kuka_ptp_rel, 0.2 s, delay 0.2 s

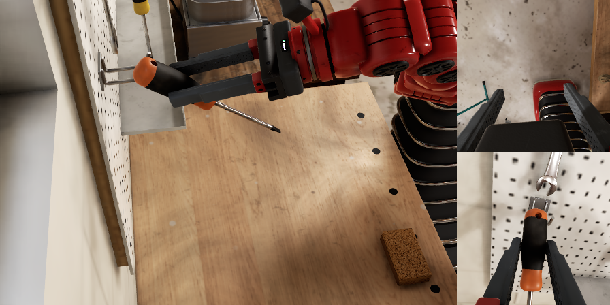R joints 73 30 -23 14 -65 -31 -156, 430 -788 1438, -12 -95 -28, -99 9 13, 33. L joints 49 34 -31 6 13 -40 19, 655 168 1148, 0 0 -100, 0 -100 0, 80. Torso joints 772. Camera 956 -811 1895, -67 10 -74, 15 99 0

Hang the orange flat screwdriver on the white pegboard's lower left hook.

R: PTP_REL {A1 0.06, A2 -0.02, A3 -0.04, A4 0.02, A5 -0.04, A6 0.03, A7 -0.13}
R: GRIP(57.8)
